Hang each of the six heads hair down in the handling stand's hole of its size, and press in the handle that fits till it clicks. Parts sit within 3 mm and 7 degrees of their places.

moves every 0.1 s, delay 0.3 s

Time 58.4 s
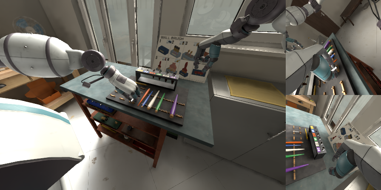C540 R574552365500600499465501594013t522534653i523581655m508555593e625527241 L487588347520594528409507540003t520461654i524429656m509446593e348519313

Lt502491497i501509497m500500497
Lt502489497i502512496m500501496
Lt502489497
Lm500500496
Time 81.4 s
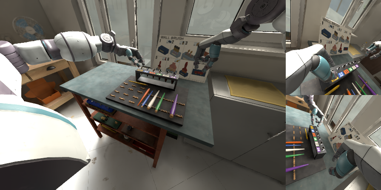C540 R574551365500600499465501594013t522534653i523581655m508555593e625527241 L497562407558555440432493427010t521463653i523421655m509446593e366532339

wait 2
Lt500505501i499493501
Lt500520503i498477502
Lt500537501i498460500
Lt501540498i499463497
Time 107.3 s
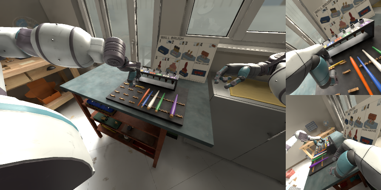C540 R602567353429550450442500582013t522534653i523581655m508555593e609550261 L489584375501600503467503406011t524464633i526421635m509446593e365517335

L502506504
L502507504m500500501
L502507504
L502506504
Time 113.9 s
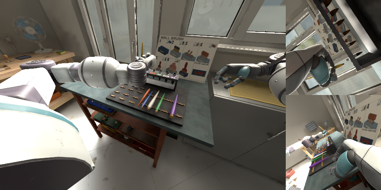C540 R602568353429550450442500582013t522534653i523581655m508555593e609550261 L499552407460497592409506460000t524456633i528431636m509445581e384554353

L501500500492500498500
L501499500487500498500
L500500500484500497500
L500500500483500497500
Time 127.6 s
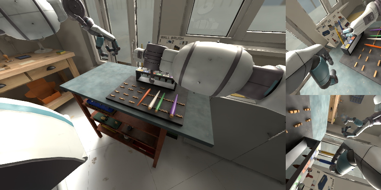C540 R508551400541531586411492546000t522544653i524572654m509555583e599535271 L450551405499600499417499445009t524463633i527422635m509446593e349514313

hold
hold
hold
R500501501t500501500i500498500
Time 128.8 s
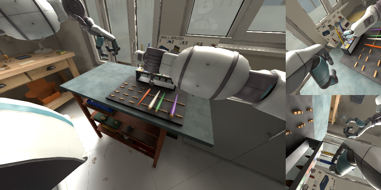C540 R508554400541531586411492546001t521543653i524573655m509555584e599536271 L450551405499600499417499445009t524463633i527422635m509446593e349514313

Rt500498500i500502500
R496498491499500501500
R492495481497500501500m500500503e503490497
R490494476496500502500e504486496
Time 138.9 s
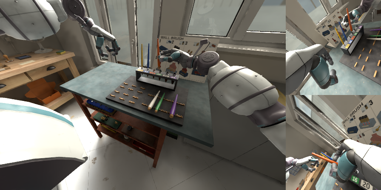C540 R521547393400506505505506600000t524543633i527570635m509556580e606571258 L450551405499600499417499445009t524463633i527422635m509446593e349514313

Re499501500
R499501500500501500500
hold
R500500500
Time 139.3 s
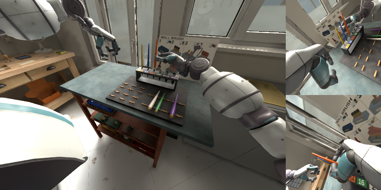C540 R517549397401497510509511599000t524543633i527570635m509556580e604573259 L450551405499600499417499445009t524463633i527422635m509446593e349514313

hold
hold
hold
R499502500
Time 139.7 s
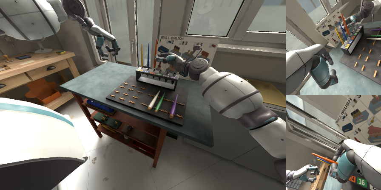C540 R517549397401497511510511599000t524543633i527570635m509556580e604573259 L450551405499600499417499445009t524463633i527422635m509446593e349514313

R499503500
R499504501
R500504501
R500503500
hold
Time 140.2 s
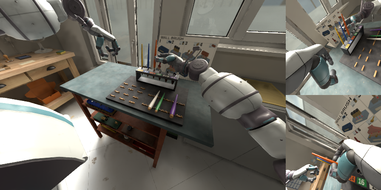C540 R517550397401497510510511599000t524543633i527570635m509556580e604573259 L450551405499600499417499445009t524463633i527422635m509446593e349514313

hold
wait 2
R500502500
R500504500
R500507500
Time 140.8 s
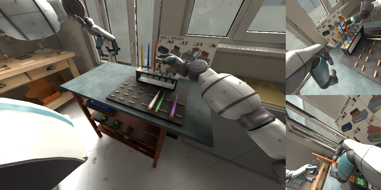C540 R517551397401497510510511599000t524543633i527570635m509556580e604574259 L450551405499600499417499445009t524463633i527422635m509446593e349514313

R500508500
hold
hold
hold
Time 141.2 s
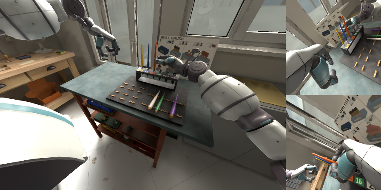C540 R517554397401497510510511599000t524543633i527570635m509556580e603576259 L450551405499600499417499445009t524463633i527422635m509446593e349514313

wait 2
R500501500t500501500i501498500
R500502500t499500500i500499500
Rt500499500i500501500
hold
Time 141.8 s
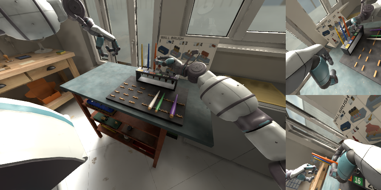C540 R517554397401497510510511599000t524542633i527570635m509556580e603576259 L450551405499600499417499445009t524463633i527422635m509446593e349514313

Rt501499500i500502500
Rt500498500
Rt500495500i499507500m500499503
Ri499508500m500499507
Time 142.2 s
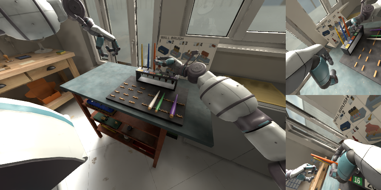C540 R517555397401497510510511599001t524541633i527571635m509556580e603577259 L450551405499600499417499445009t524463633i527422635m509446593e349514313

Rm500500507
Rm500500507
Rm500500506
hold
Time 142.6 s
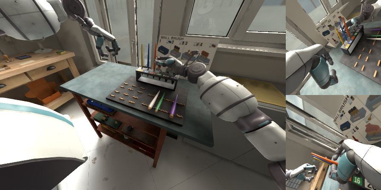C540 R517555397401497510510511599009t524537633i526579635m509555586e603577259 L450551405499600499417499445009t524463633i527422635m509446593e349514313

hold
Rm500500501
R501500500
R508499498
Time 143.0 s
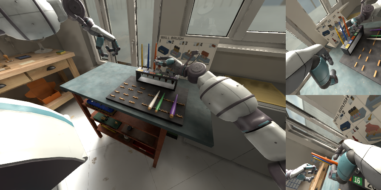C540 R517555397401497510510511599010t524537633i526579635m509555592e603577259 L450551405499600499417499445009t524463633i527422635m509446593e349514313

R517498496
R524497494
R526497492
R521497493
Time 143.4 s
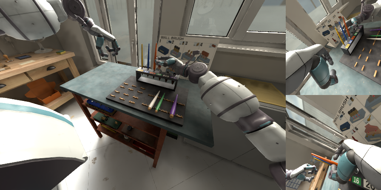C540 R520554396401497511510511599010t524536633i526579635m509554592e605577257 L450551405500600499417499445009t524463633i527422635m509446593e349514313

R515497496
R506499498
R502500499
hold
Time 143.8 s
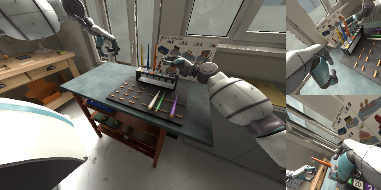C540 R529553394401497511510511599010t524536633i526579635m509554592e608578253 L450551405499600499417499445009t524463633i527422635m509446593e349514313

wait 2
Rt500498504i499504505
Rt500487514i496517515
Rt501471520i496535519
Rt501459516i497541512
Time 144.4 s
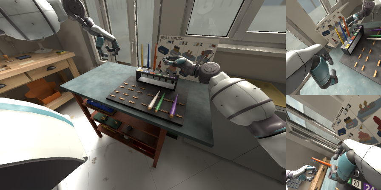C540 R530553393401497510510511599011t524536633i526580636m509554592e608578253 L450551405499600499417499445009t524463633i527422635m509446593e349514313

Rt499466507i499532502
Rt496478499
Rt496490497
hold
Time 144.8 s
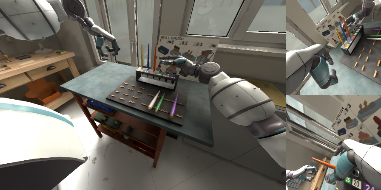C540 R530553393401497510510511599073t525496655i521625654m509554592e608578253 L450551405499600499417499445009t524463633i527422635m509446593e349514313

hold
R501493497501498498500t500505501i500499500
R501486493503496496500t500509502i500496502e505489500
R500487487506494493500t500512501i500493502
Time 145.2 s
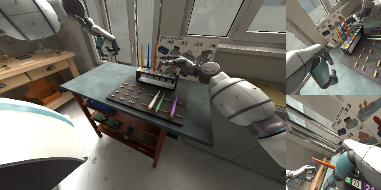C540 R530553393401497510510511599085t521486652i521630653m509554592e608578253 L450551405499600499417499445009t524463633i527422635m509446593e349514313

R500494482508491490500t500512501i500490502
R500499479509488488500t500511500i500490501
R500503478510487487500t500510500i500493499
R499506477511487486500t500511500i500496498
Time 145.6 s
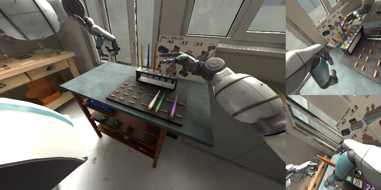C540 R530549388400506502502503600068t521499653i522620656m509554592e609575253 L450551405499600499417499445009t524463633i527422635m509446593e349514313

R499508477511486485500t500511500i500495499e501493501
R499509477511485485500t500511500i500493500e501491503
R499511478511485485500t500509500i500490500e500492503
R498514479511486486500t500509500i500489500e500493503
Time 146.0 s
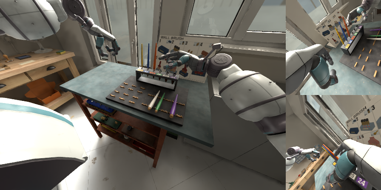C540 R530552377405527486483489598051t521511654i522612655m509554592e610574253 L450551405499600499417499445009t524463633i527422635m509446593e349514313

R497513479511486486500t500508500i500489500
R497514478511486485500t500508500i500490500
R497514479511485485500t500508500i500489500
R497515480511485485500t500509500i501489500
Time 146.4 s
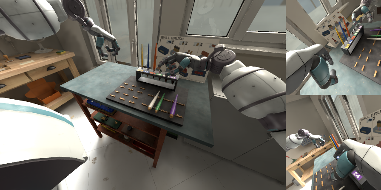C540 R530558368417549474460479589034t521522654i522599655m509554592e610571253 L450551405499600499417499445009t524463633i527422635m509446593e349514313

R497516480511486485500t500510500i501489500
R497517480511486485500t500504500e504489500
R496517481510486485500t500504500i501494500
R496518483510487486500t500501499i500497499
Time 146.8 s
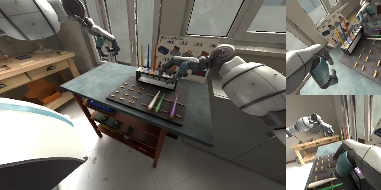C540 R529566358436570469438477575017t521533654i522586655m509554592e611568254 L450551405499600499417499445009t524463633i527422635m509446593e349514313

R496519484510487486500t501505499i501494499m500500498
R496519485509488488500t500502500i500498500m500500501
R496518488508490490500t500502500i500498500m499500500
R497518491505493493500t500499500i500501500m500500501e502498499
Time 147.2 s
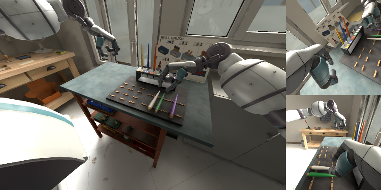C540 R529574351458586471421481558010t522536653i523579654m509554592e612565254 L450551405499600499417499445009t524463633i527422635m509446593e349514313

R498515495503496495500
R499508498
R500503499
hold
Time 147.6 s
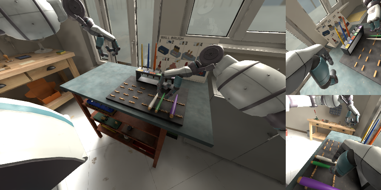C540 R528582347472593475413486547008t522538653i524578654m509554592e613564253 L450551405499600499417499445009t524463633i527422635m509446593e349514313

hold
hold
R500507500
R499515500499502501500
R499517500
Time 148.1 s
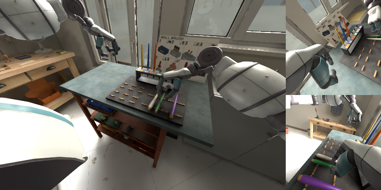C540 R528583347472593475413486547009t522537653i524579654m509554592e613565253 L450551405499600499417499445009t524463633i527422635m509446593e349514313

R499513500
R499506500
Ri500500501
R499503500t499500501
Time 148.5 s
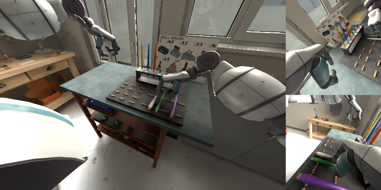C540 R528588347471592475414486549009t522537653i524579654m509554592e613568252 L450551405499600499417499445009t524463633i527422635m509446593e349514313

hold
Ri500498500
Rt499503500i500495500
Rt500505500i501494500
Rt500506500i501494500
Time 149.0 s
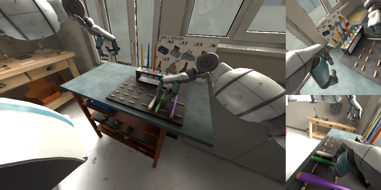C540 R528588347471592475414486549008t522538653i523579655m509554592e613568252 L450551405499600499417499445009t524463633i527422635m509446593e349514314

Rt499506500i500498500
Rt499508499
Rt499508499i500499499
Rt499508499
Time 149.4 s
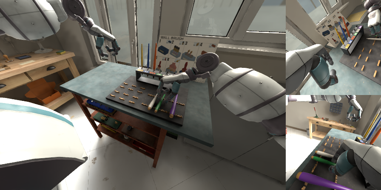C540 R528588347471593475414486549004t522540654i524575656m509554592e613568252 L450551405499600499417499445009t524463633i527422635m509446593e349514314

Rt499507499
Rt499503499i500495499
Rt499506498i501491498m500500498
Rt500509497i502488497m500499496
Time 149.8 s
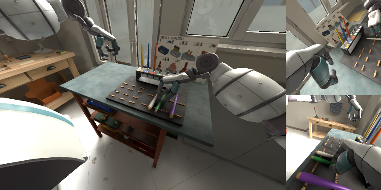C540 R528588347471592475414486549000t522545654i524575655m509554592e613568252 L450551405499600499417499445009t524463633i527422635m509446593e349514314

Rt500510496
Rm500500496
Rm500500496
Rt500510497m500500496
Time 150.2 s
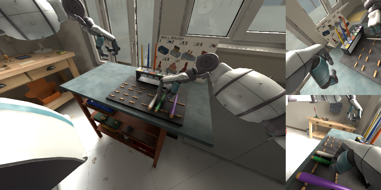C540 R528588347471592475414486549000t522545654i524573655m509554589e613568252 L450551405499600499417499445009t524463633i527422635m509446593e349514314

hold
R500500500m500500496
R501492500501500500500
R502480500503500499500e504486500
